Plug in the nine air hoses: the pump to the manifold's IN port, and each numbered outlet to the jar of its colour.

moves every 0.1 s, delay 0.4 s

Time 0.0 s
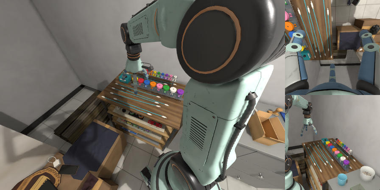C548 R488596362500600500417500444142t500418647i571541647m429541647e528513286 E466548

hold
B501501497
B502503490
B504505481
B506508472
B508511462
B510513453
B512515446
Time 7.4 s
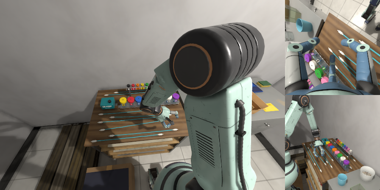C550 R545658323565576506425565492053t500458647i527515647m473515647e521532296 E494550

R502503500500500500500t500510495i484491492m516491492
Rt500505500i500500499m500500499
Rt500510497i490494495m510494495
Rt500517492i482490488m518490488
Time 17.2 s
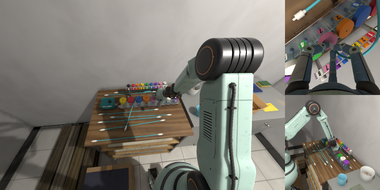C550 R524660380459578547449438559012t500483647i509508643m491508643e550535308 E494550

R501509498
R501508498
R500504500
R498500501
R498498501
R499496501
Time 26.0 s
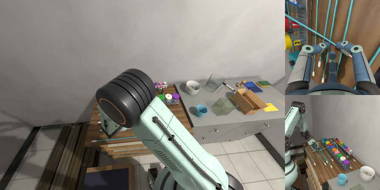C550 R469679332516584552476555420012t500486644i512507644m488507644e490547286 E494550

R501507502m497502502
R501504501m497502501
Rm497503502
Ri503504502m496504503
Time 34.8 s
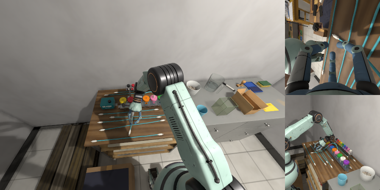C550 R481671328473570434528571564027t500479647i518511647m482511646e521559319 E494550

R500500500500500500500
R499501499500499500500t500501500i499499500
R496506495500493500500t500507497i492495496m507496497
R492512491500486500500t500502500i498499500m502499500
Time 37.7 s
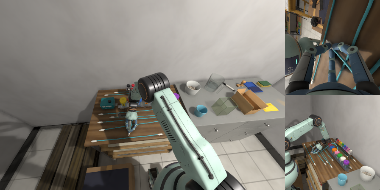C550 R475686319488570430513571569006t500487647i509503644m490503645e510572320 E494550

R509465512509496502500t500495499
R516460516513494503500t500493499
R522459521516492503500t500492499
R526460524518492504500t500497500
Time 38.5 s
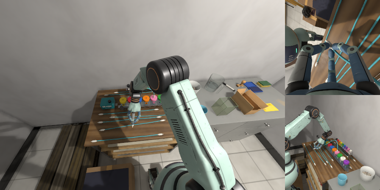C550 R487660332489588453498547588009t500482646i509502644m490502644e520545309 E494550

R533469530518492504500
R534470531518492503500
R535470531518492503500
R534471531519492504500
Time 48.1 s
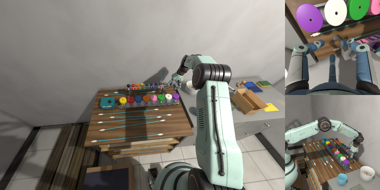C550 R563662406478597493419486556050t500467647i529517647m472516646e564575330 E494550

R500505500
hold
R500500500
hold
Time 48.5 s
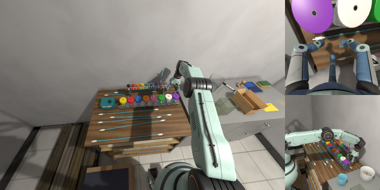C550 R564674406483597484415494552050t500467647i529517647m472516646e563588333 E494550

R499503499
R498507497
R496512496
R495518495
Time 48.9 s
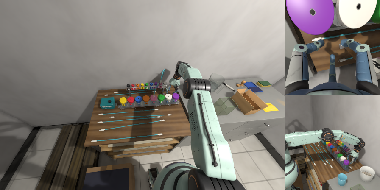C550 R564674406483597485415493552050t500467647i529517647m472516646e563588333 E494550

R495519494
R496517495
R497513497
R498509498
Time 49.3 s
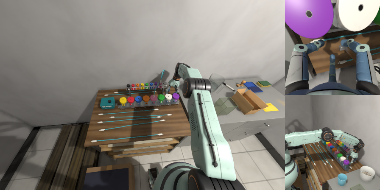C550 R562678404483597485415493552050t500467647i529517647m472516646e562588333 E494550

R499506499
Rm500500501
hold
hold
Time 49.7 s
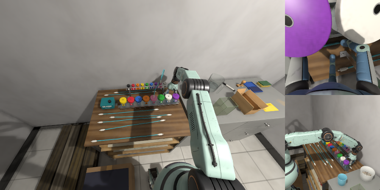C550 R561685403483597485415493552050t500467647i529517647m472516646e562589333 E494550

R500504498t500507500i494496500m504498501
R501504499t500512500i489494500m508495501
R502504499t500512500i489494500m508495501
R502504499t500505500i495497500m508494501
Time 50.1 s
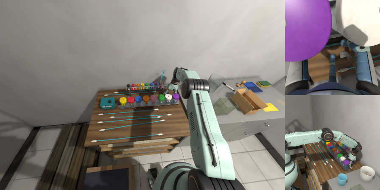C550 R561685403483598486415493552049t500467647i529517647m473516645e562588333 E494550

R502504499t500504500i495497500m502497501
R502504500t500503500m502497501
R502505500t500504498i494496497m503497498
R502505500t500512495i484491491m513490493
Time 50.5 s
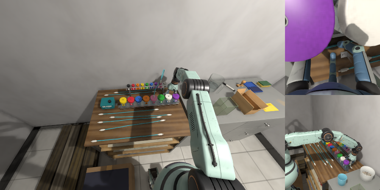C550 R562686403483598486415493552026t500480647i518511647m482512646e562589333 E494550

R502505501t500518491i477487485m520486487
Rt500516492i480488486m519488487
R501502501t500511495i487492491m513492491
Rt500506498i493495496m508495496
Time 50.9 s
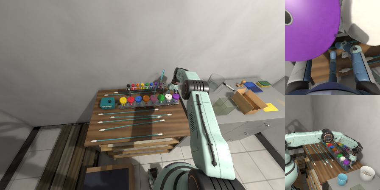C550 R562687403483597485415493552005t500489643i508504642m491506642e562591333 E494550

Rt500503499i497497498m504497498
Rt500501501i499498500m502498500
Rt500499501i501499501m500499501
Rt500494503i502501501m504497500
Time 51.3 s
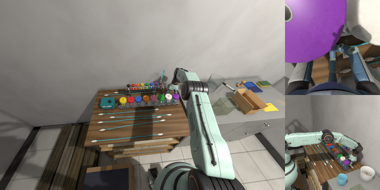C550 R563687404483597485415493552003t500490643i506505642m492506643e563592334 E494550

Rt500509499m509494496
Rt500511498i501501501m509493495
hold
hold
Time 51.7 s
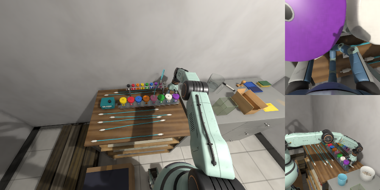C550 R563687404483597485415493552003t500490644i507504643m492505644e563592334 E494550

hold
Rm508492495
hold
hold
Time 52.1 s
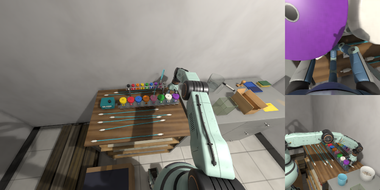C550 R563686404483597485415493552003t500494645i509505644m493508645e563592334 E494550

hold
hold
hold
R500499501
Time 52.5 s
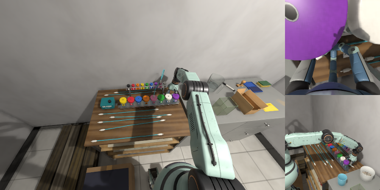C550 R563686404483597485415493552003t500494645i509505644m493508645e563592334 E494550

R501494502
R502487504500501500500
R503482504
R505478504501500500500
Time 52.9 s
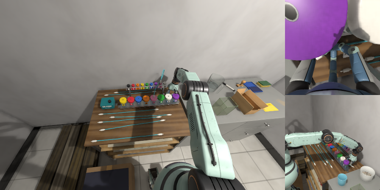C550 R563686404483597485415493552003t500494645i509505644m493508645e563592333 E494550

R506475505502499500500
R508469503505498499500
R511461502508498497500
R514452502510497496500
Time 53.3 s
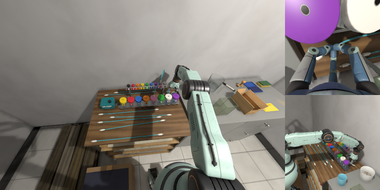C550 R565677406483598486415493552003t500494645i509505644m493508645e563589333 E494550

R517447501512496494500
R518443502513495493500
R518441501512494492500
R516441501511493491500
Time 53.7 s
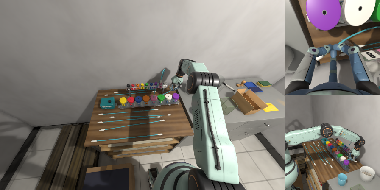C550 R569662407487599496413490549003t500494645i509505644m493508645e564571329 E494550

R514440502511492491500
R512440502510491491500
R511438502509491491500
R508436501509490491500
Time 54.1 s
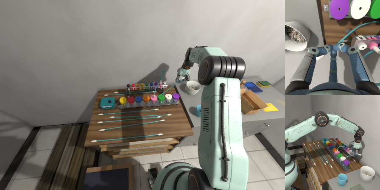C550 R577636408498599515408493539002t500494645i509505644m493508645e563549317 E494550

R505436500509490492500
R504435500508490492500
R503434499507489492500
R501435497507489491500
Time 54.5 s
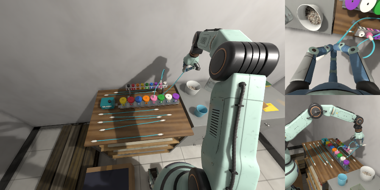C550 R583605410509594532403501522002t500494645i509505644m493508645e561535306 E494550

R501435495508490491500
R500438491507490491500
R501444487506491491500
R501455486505492491500
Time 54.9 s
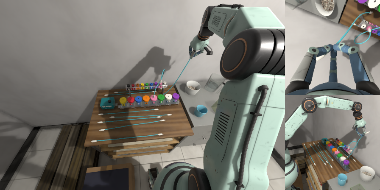C550 R584579409514589543401511509002t500494645i509505644m493508645e559527297 E494550

R501468487503494493500
R500484493501497496500
hold
hold
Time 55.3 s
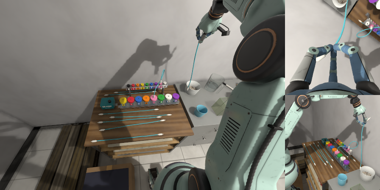C550 R584552404519582554403525496002t500494645i509505644m493508645e557520287 E494550

hold
hold
hold
R500500500
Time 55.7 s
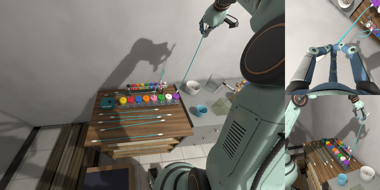C550 R584550403520581555404528494002t500494645i509505644m493508645e557519285 E494550

hold
R501496492500498497500
R501490481500496493500
R502485467499494489500
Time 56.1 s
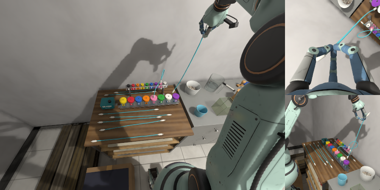C550 R584550403520581555404528494002t500494645i509505644m493508645e557519285 E494550

R503485455497492486500
R503488446495490483500
R503493441492489482500
R500499440490489482500
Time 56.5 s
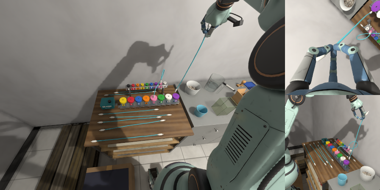C550 R585545392526579556409539487002t500494645i509505644m493508645e555514276 E494550

R497504440489488482500
R492507444489487483500
R485510448489486484500
R476514456490486485500
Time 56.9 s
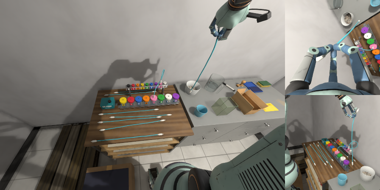C550 R586543370537576553424558470002t500494645i509505644m493508645e550508251 E494550

R469517464492485487500
R463521472493484490500
R460523478495484492500
R459526483497483494500
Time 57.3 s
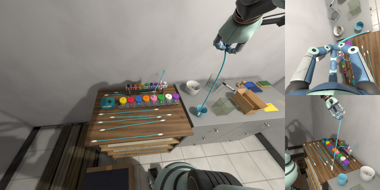C550 R578548345546573551453569445002t500494645i509505644m493508645e549508228 E494550

R459528486498483496500
R459530489498485499500
R461532491497486501500
R462535492497486502500
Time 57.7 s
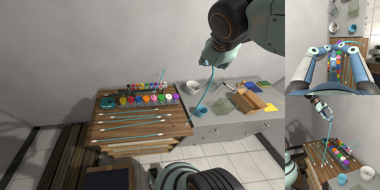C550 R563557336542570557475570433002t500494645i509505644m493508645e559511216 E494550

R463537492497487503500
R464537493496488505500
R465538494495489506500
R466539494494490505500
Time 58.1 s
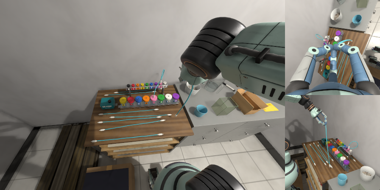C550 R543573331528572564493568427002t500494645i509505644m493508645e568512216 E494550

R466540494493490505500
R467540495493490505500
R468540495493490504500
R468540495492490504500
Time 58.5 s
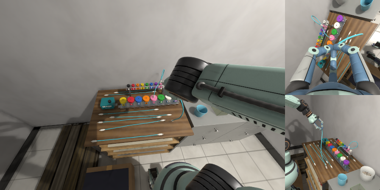C550 R530588328515577562500563422002t500494645i509505644m493508645e569511223 E494550

R468540496491491503500
R467540496491492502500
R468540496491492501500
R468541496490491500500
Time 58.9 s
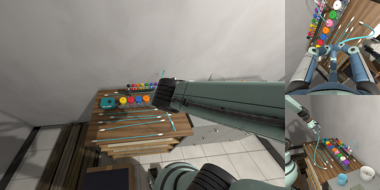C550 R515606326501584554509554416002t500494645i509505644m493508645e562508235 E494550

R467541496490491499500
R467540496491492498500
R468540496491492498500
R468540496491492497500
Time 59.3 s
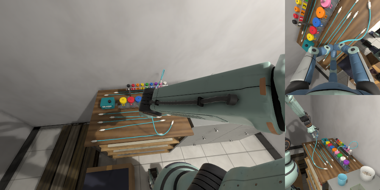C550 R499627323495592540521540411002t500494645i509505644m493508645e549508252 E494550

R468540496491492495500
R468539496492492495500
R470537496493493494500
R472534496493493494500
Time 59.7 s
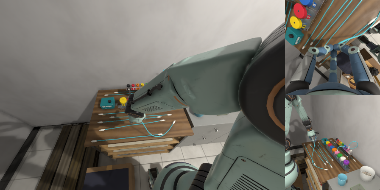C550 R486642321495596528532528409002t500494645i509505644m493508645e531514268 E494550

R475529496495493494500
R478525497496493494500
R479523497497493494500
R479523497498493494500
